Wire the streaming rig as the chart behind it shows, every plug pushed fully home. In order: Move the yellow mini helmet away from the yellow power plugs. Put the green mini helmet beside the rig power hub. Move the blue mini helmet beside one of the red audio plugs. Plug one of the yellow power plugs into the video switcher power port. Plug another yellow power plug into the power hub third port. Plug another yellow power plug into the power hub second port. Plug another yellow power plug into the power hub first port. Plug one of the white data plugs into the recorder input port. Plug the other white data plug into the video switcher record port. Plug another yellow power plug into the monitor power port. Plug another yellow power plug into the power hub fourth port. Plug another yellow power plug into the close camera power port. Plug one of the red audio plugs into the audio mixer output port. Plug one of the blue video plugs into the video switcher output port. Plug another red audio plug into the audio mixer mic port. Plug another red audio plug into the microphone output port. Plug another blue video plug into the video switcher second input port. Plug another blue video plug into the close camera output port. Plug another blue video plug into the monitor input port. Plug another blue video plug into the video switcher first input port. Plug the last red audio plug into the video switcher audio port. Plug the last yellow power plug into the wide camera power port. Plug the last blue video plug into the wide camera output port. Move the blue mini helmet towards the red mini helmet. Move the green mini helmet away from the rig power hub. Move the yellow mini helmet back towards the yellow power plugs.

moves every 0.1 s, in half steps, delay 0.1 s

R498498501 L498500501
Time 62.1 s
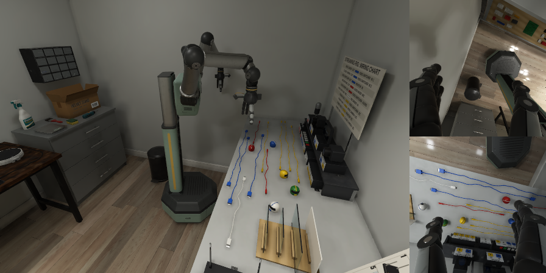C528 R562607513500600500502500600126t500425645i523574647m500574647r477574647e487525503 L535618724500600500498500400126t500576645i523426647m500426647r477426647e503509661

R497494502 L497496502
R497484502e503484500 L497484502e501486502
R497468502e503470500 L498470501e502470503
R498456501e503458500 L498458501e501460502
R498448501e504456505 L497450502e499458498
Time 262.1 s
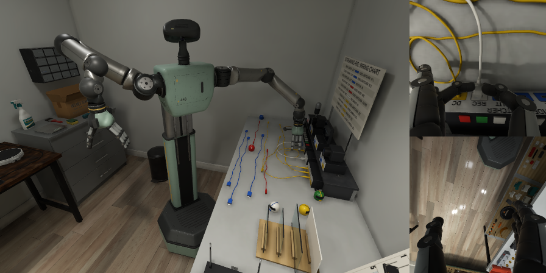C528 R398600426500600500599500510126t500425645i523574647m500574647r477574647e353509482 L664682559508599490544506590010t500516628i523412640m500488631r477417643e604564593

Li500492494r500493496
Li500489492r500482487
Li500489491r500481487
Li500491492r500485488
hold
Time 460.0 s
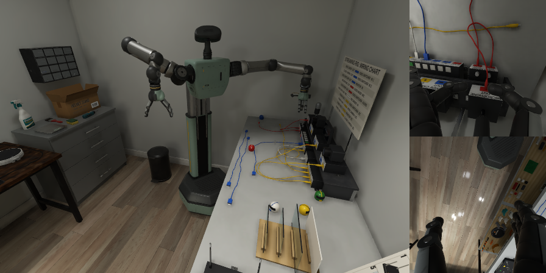C528 R430605525500600500600500509126t500425645i523574647m500574647r477574647e384514581 L692643630497599486532514594032t500526629i523398629m500476631r477403634e638561687

L419536477494490499500r500496496
L419530477498482501500
L424518476502476503500
L432510480502472503500
L444504484501470502500r500496497
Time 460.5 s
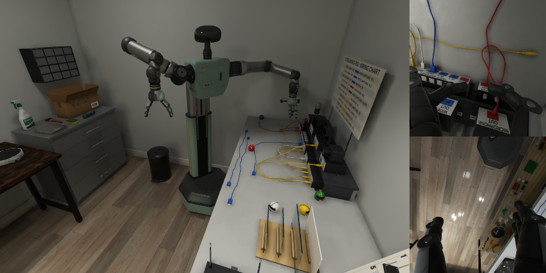C528 R430605525500600500600500509126t500425645i523574647m500574647r477574647e384514581 L670651624500599483519517597032t500526629i523398629m500476631r477403634e633565698

L467500492500480500500
hold
Lr500496496
hold
L498500501r500496497
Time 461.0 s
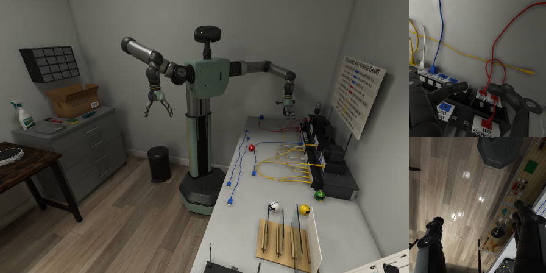C528 R430605525500600500600500509126t500425645i523574647m500574647r477574647e384514581 L663652621503599483505516599032t500526629i523398629m500476631r477400632e633565699

Lr500498498
Lr500496496 B501498500
Lr500498498 B504491500
B509481500
B515471500
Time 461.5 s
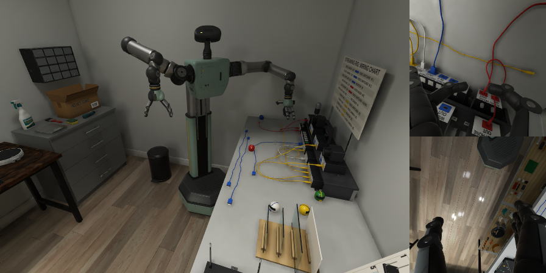C528 R429604524500600500600500509126t500425645i523574647m500574647r477574647e383514580 L662652620502599483505517598032t500526629i523398629m500476631r477398629e632565698

B519462500
B523454500
B525449500
B527445500
B529442500
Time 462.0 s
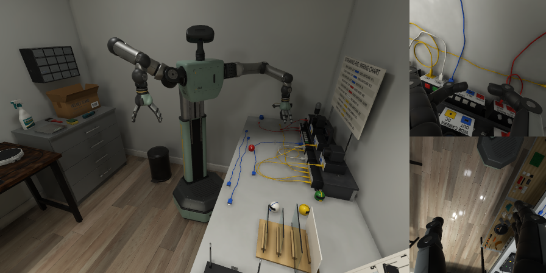C528 R415605503500600500600500509126t500425645i523574647m500574647r477574647e370514560 L648652599502599483505516599032t500526629i523398629m500476631r477397629e618565678

B529441500
B528442499
B527445499
B525449500
B522455500
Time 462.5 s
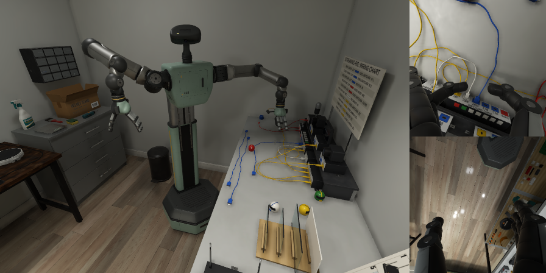C528 R395605473500600500600500509126t500425645i523574647m500574647r477574647e350514531 L628652570502599484505516599032t500526629i523398629m500476631r477397629e599565648

B518463500
B514471500
B510481500
B505491500
hold
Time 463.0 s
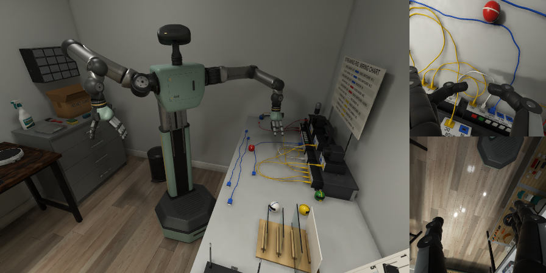C528 R383605456500600500600500509126t500425645i523574647m500574647r477574647e338514514 L617652552503599484505516599032t500526629i523398629m500476631r477397629e587565631

hold
hold
hold
hold
hold
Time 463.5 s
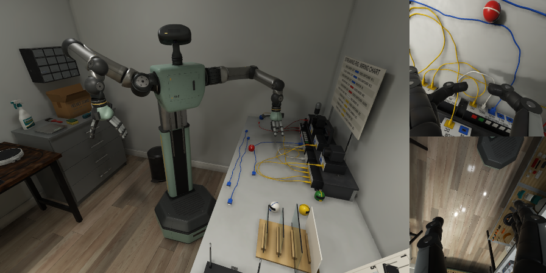C528 R384605456500600500600500509126t500425645i523574647m500574647r477574647e338514513 L617652553502599483505517598032t500526629i523398629m500476631r477397629e587565631

hold
hold
L475508510497482500500
L451518518497464500500
L441524535500454500500
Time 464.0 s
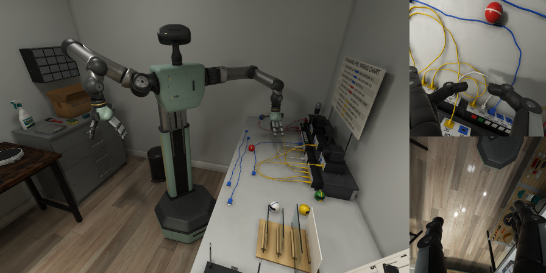C528 R384605456500600500600500509126t500425645i523574647m500574647r477574647e338514513 L615653553503598483499517599032t500526629i523398629m500476631r477397629e586565632

L443526551500448500500
L447528563503446500500
L452526567508444501500e471510538
L455526572511444502500e473510531
L461524572511444502500e477496529
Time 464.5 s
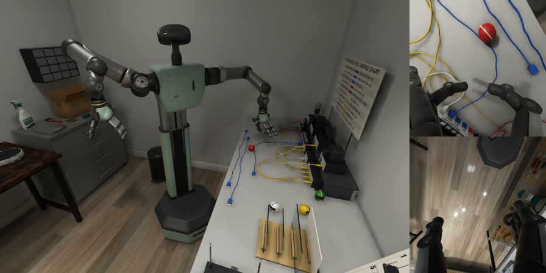C528 R383605456500600500600500509126t500425645i523574647m500574647r477574647e338514513 L600661567510599489453515587032t500526629i523398629m500476631r477397629e577568644

L465526575513444501500e484486522
L467528578512444499500e481488518
L468532575510444500500e481492521
L468536572508446501500e481496521
L469544559506460501500e484498516
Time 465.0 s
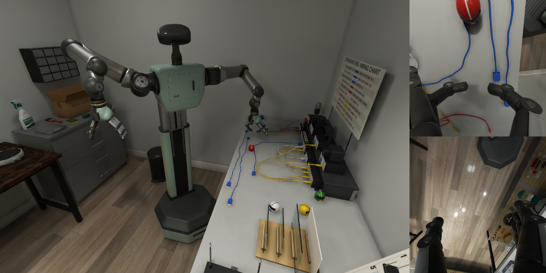C528 R383605456500600500600500509126t500425645i523574647m500574647r477574647e338514512 L591669588510599504414507551032t500526629i523398629m500476631r477397629e571566650

L471552545504476499500e491504511
L479550525e503504498
L487542507e518496487
L496524501e517492486
hold
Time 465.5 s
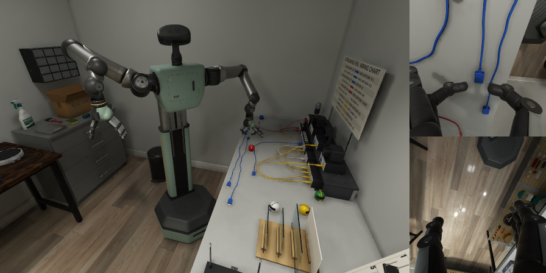C528 R383605456500600500600500509126t500425645i523574647m500574647r477574647e338514513 L585682597509599509405505532032t500526629i523398629m500476631r477397629e571566651

hold
L497498500
L498502501
L501518504e511496492
L502534506e525490477
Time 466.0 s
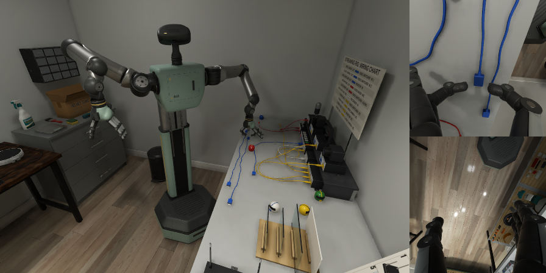C528 R383605456500600500600500509126t500425645i523574647m500574647r477574647e338514512 L585683597509599509405505532032t500526629i523398629m500476631r477397629e572566650

L501538504e531490468
L501532502e527494473
L501518502e515498487
hold
hold
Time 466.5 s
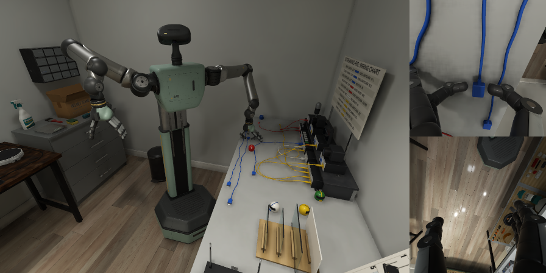C528 R383605456500600500600500509126t500425645i523574647m500574647r477574647e338514512 L585691598508599509405504532032t500525628i523398629m500476630r477397629e578564643

hold
Lt500499501m500502500
Lt500496501m500505500
hold
Lm500505500
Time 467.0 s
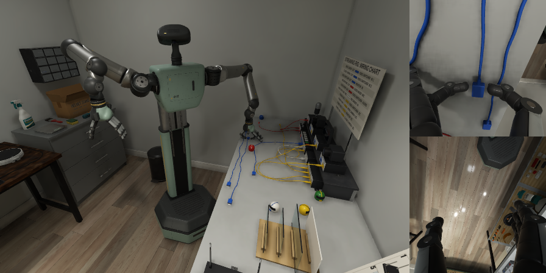C528 R383605456500600500600500509126t500425645i523574647m500574647r477574647e338514512 L584691598507599509405504532028t500524628i523398629m500479630r477397629e578564643

Lt500497501m500505500
Lt500497501m500505500
Lt500497501m500505500
Lt500496501m500505500
Lt500496501m500505500
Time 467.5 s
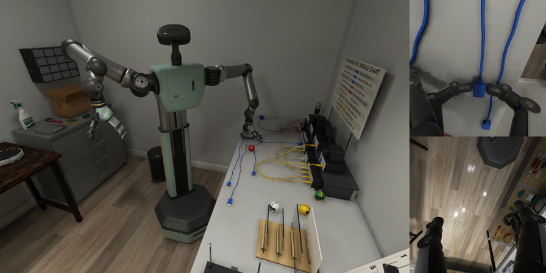C528 R383605456500600500600500509126t500425645i523574647m500574647r477574647e338514513 L584691598507599509406504532019t500522628i523398629m500486631r477397629e578564643

Lt500496499i500501500m500506497r500501501
Lt500487494i500503503m500520487r500505505
Lt500479488i500506505m500530476r500506505
L503502500t500477486i500506505m500532472r500506505
L503494500i500507506m500532473r500506505
L503488500t500477486i500508506m500533472r500506505
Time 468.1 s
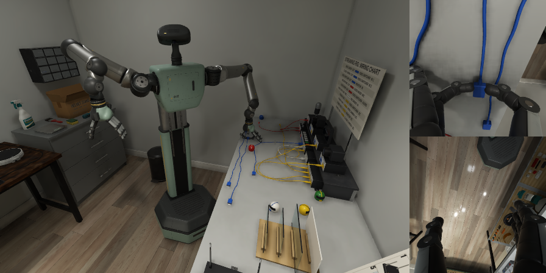C528 R383605456500600500600500509126t500425645i523574647m500574647r477574647e338514513 L584691598508599509405505532015t500520628i523403634m500487630r477403634e578564643

L501478502t500477485i500506505r500507505
L498468501t500478486i500505504m500533473r500506504
L498462501t500481489i500505503m500529478r500505504
L498462501t500485492i500506504m500525483r500507504
L498476501t500488494m500520487
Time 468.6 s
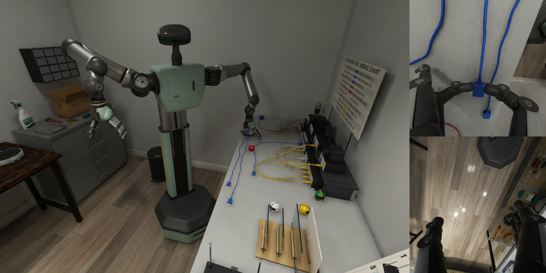C528 R383605456500600500600500509126t500425645i523574647m500574647r477574647e338514513 L585683598508599509406505532015t500519629i523412641m500487631r477411640e574562647

Lt500489494m500519488r500501501
Li500499499r500495497
hold
hold
hold
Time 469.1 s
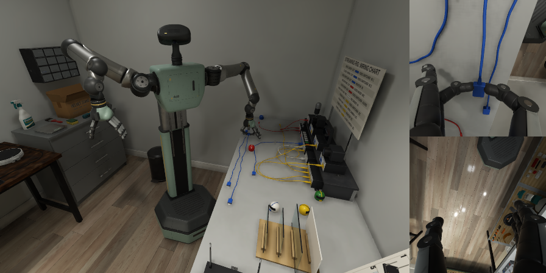C528 R384605456500600500600500509126t500425645i523574647m500574647r477574647e338514513 L585682598508599509406505532015t500519629i523416643m500487631r477415643e573561649

hold
L500500500
Li500494496r500497498
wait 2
Li500491494r500492494
hold
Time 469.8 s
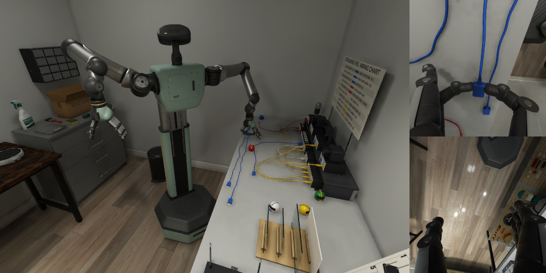C528 R383605456500600500600500509126t500425645i523574647m500574647r477574647e338514513 L585682598508599509406505532015t500519629i523416643m500487631r477414642e573561649

Li500491494r500492494
Li500492494r500492494
Li500492494r500492494
Li500492493r500492494
Li500492493r500492494
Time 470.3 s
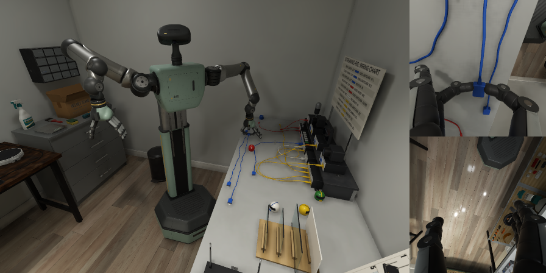C528 R383605456500600500600500509126t500425645i523574647m500574647r477574647e338514513 L585682598508599509406505532015t500519629i523407638m500487631r477409638e573561649

hold
hold
L506474501
L513446498500504500500
L519428499498516501500e468492531
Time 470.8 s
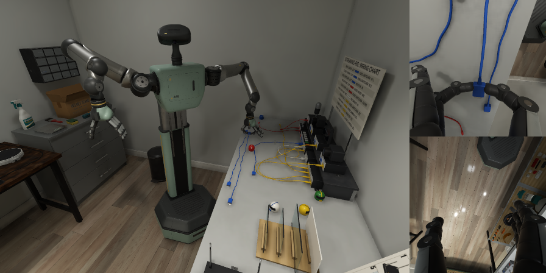C528 R384605456500600500600500509126t500425645i523574647m500574647r477574647e338514513 L586678598508599509406505533015t500519629i523405636m500487631r477402633e572561650

L522420499497528500500e461494535
L520416500494534499500e454484536
L519416499490536500500e451466535
L517412500487536499500e444466535
L517412500486536498500e443458531
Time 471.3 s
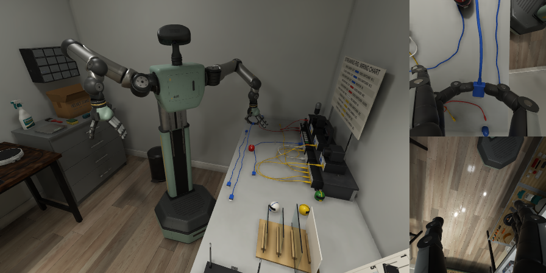C528 R383605456500600500600500509126t500425645i523574647m500574647r477574647e338514513 L592655597511599500419509558015t500519629i523405636m500487631r477402633e560556659

L516416501484536494500e438458527
L518418497481534491500
L522422496482534488500
L529428496485532486500
L535440494487530485500
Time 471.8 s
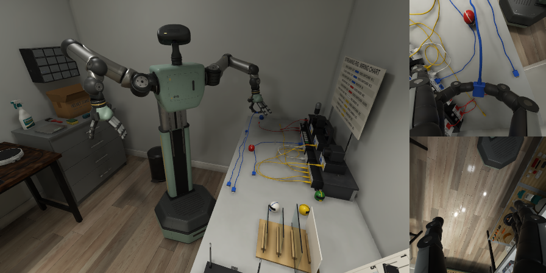C528 R383605456500600500600500509126t500425645i523574647m500574647r477574647e338514512 L598632596516597481444525579015t500519629i523405636m500487631r477402633e543548667

L539456492489524485500
L526476496496514491500e497506502
Le501508502
hold
hold
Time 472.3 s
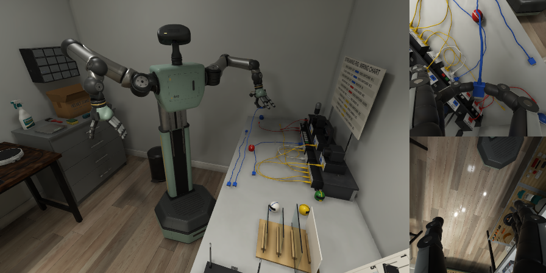C528 R383605456500600500600500509126t500425645i523574647m500574647r477574647e338514512 L604624595521594473459534585015t500519629i523405636m500487631r477402633e539548669

hold
hold
B501503500
B503513500
B507528499
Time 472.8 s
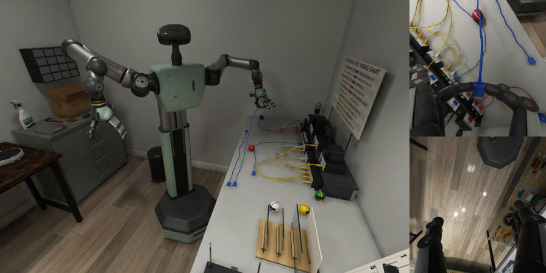C528 R384605456500600500600500509126t500425645i523574647m500574647r477574647e339514513 L604624595521594473459534585015t500519629i523405636m500487631r477402633e539548669

B510540499
B512546499
B511544500
L499498498 B509535500
B505520500
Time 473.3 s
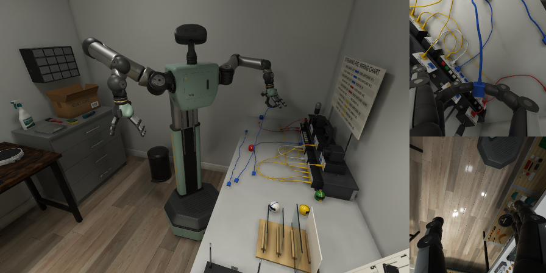C528 R408604463499600500600501508126t500425645i523574647m500574647r477574647e359514519 L628626601520594473458533585015t500519629i523405636m500487631r477402633e560548674

hold
hold
hold
hold
hold
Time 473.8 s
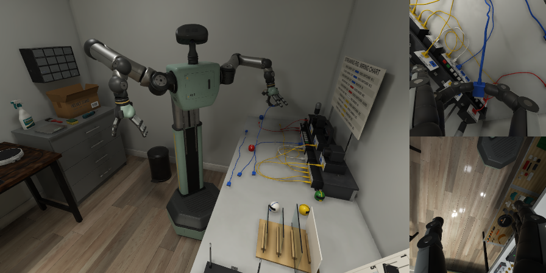C528 R407606463501600500600499508126t500425645i523574647m500574647r477574647e363514520 L628624601521594473459534585015t500519629i523405636m500487631r477402633e564548676

hold
hold
hold
hold
hold
